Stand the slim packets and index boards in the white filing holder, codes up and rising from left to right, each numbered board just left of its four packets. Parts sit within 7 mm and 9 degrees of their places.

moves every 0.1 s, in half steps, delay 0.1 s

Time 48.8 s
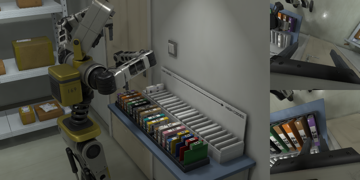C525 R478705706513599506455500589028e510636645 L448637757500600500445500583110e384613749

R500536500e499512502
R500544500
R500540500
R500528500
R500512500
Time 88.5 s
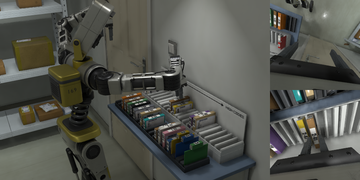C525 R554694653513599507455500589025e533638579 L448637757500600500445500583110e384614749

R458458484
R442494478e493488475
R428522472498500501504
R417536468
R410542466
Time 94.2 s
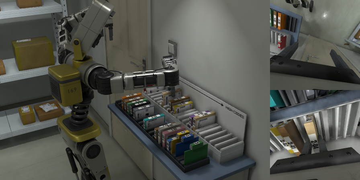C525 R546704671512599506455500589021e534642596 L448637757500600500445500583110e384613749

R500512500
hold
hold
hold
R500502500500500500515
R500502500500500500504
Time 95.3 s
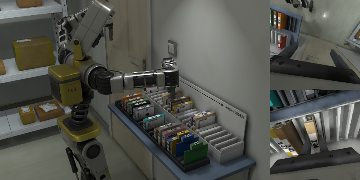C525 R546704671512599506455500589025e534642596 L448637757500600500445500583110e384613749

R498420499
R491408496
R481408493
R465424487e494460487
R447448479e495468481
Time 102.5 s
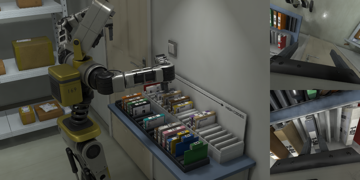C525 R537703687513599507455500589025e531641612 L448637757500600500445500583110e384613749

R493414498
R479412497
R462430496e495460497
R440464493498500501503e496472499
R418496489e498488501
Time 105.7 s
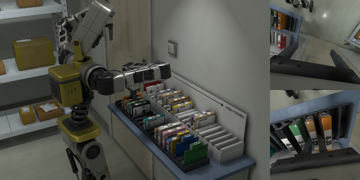C525 R491715680513599506455500589020e527644622 L448637757500600500445500583110e384614749

R500456500
R499428498
R500410500e501446489
R500420500
R500444500500500500500
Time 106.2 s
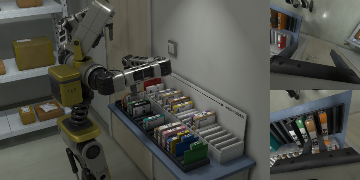C525 R491698680513599506455500589020e527634620 L448636757500600500445500583110e384613749

R500472500
hold
hold
hold
R510494508
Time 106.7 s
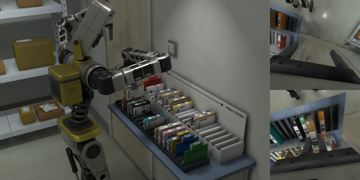C525 R491693680513599506455500589020e527632619 L448637757500600500445500583110e384613749

R525484514
R544470525
R562460537
R572454543
R575454546
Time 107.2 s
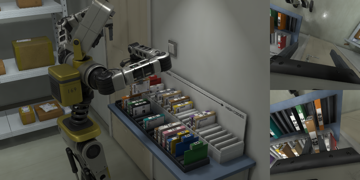C525 R504684688512599506455500589020e527630619 L448637757500600500445500583110e384613749

R579458547e490484515
R579466547e486486525
R575486546e486500526
R567510542e487512530
R552538532
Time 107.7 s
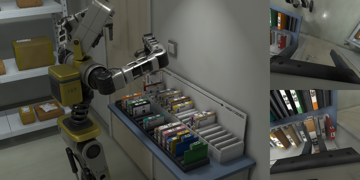C525 R524679701512599506455500589020e523629626 L448637757500600500445500583110e384613749

R537560521
R518578512
R505584505
R500578500
R499564498e502528499
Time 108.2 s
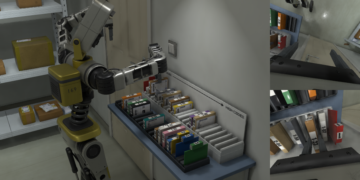C525 R529698704512599506455500589020e523640629 L448637757500600500445500583110e384613749

R499544498e501516502
R500526500
R500512500
hold
hold
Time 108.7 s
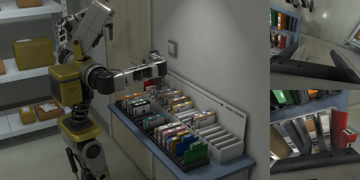C525 R529705704512599506455500589020e524643629 L448637757500600500445500583110e384613749

R500502500500500500514
R500502500500500500505
hold
hold
R500488500
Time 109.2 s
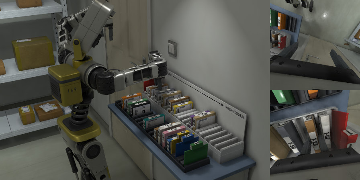C525 R529705704512599506455500589025e524643629 L448637757500600500445500583110e384613749

R500468500
R498440499
R495414495
R486406487
R472418474e504450478
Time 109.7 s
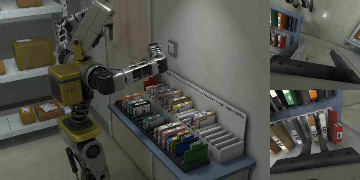C525 R528690703513599507455500589025e524637628 L448637757500600500445500583110e384613749

R456448460500500500503
R442484445
R431512436
R427530430
R427542430e515508463
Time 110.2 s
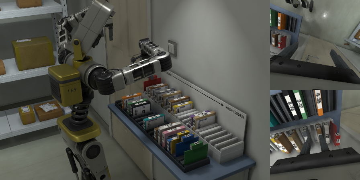C525 R512684687513599507455499589028e529630616 L448637757500600500445500583110e384613749

R427550430e511512472
R433560437e509522481
R445574449e508532490
R462572465e504534499
R481558482e501528504
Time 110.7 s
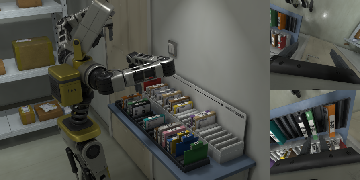C525 R496701672513599507455500589028e531636611 L448637757500600500445500583110e384613749

R495538495
R498518501
R500504500
hold
hold
R500518500
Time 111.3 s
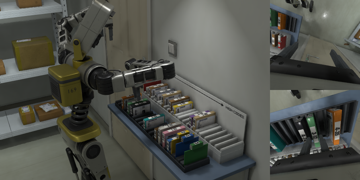C525 R495706672513599507455500589028e531639611 L448637757500600500445500583110e384613749

R501536502
R501544502
R500542500
R499528498
R500512500
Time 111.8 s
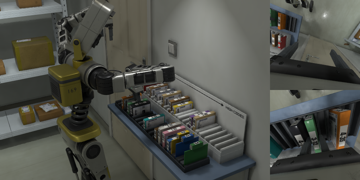C525 R495715672512599506455500589028e531644612 L448637757500600500445500583110e384613749

hold
hold
R500500500500500500472
hold
hold
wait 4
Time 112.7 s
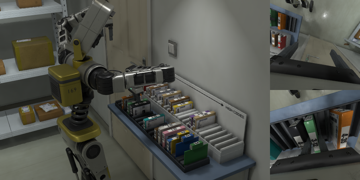C525 R496716672513599507455500589021e531645612 L448637757500600500445500583110e384613749

hold
R500498500
R500484500
R500464500
R500440500
R499420498
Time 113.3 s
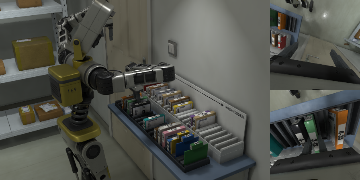C525 R496710672513599507455500589021e531643612 L448637757500600500445500583110e384613749

R500410500e498446492
R500406500e494442493
R500408500
R500416500
R500434500
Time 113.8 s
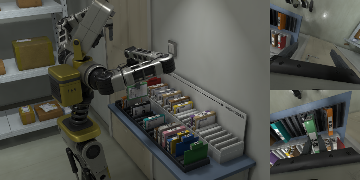C525 R496684672513599507455500589021e530628609 L448637757500600500445500583110e384614749

R500458500
R501480502
hold
R500500500
hold
R501500498
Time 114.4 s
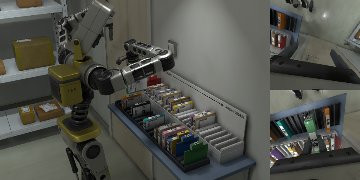C525 R496678672513599507455500589021e529625609 L448637757500600500445500583110e384613749

R512498493
R528496482
R553492467
R575488455
R585488446
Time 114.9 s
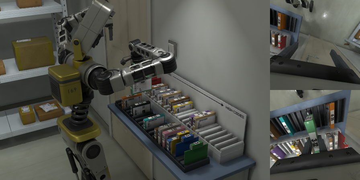C525 R504677667513599507455500589021e531626602 L448637757500600500445500583110e384614749

R588488443e503506412
R589488445
R589486445
R589488445
R589488445
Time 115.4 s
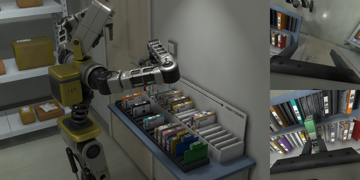C525 R528674652512599507455499589021e532629579 L448637757500600500445500583110e384613749

R589488445
R589488445
R589492445e488502464
R587500446
R578518450
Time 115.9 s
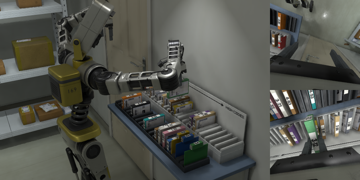C525 R555671636512599507455499589021e529632564 L448637757500600500445500583110e384614749

R565542458
R550568470
R534586480
R516594490
R505590497e498522494
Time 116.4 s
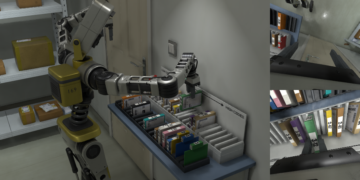C525 R567687629512599506455500589021e528638561 L448637757500600500445500583110e384613749

R500578500
R500562500
R498544501
R498526501
R500512500
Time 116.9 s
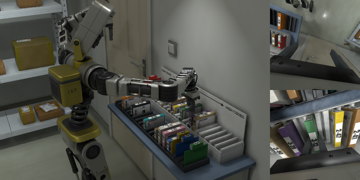C525 R567705629513599507455500589021e528644560 L448637757500600500445500583110e384614749

hold
hold
hold
R500502500498500501514
R500502500498500501504
hold
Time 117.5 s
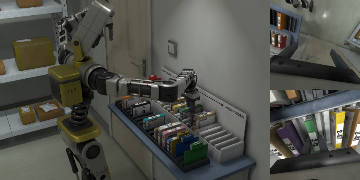C525 R567706628512599506455500589025e528644561 L448637757500600500445500583110e384614749

hold
R500488500
R500468500
R500442500
R498416501
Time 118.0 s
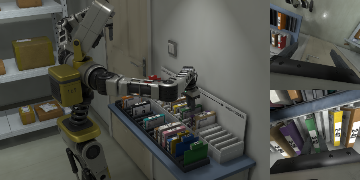C525 R567701628512599506455500589025e528643561 L448637757500600500445500583110e384614749

R492402500
R482404501e498468499
R469430500e494470491
R457470501e492486486
R440510500500500500504
